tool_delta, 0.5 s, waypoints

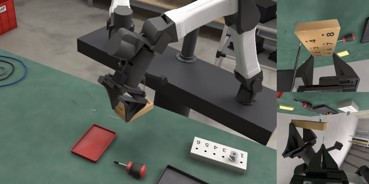R 61 516 747, 42 7 -91, 91 -8 41, 1. L 7 576 667, -40 86 -32, 65 2 -76, 59. Camera 691, 6 60 80, 100 -9 0

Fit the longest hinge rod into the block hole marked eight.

R504498511500500500499 L500500500500500500490
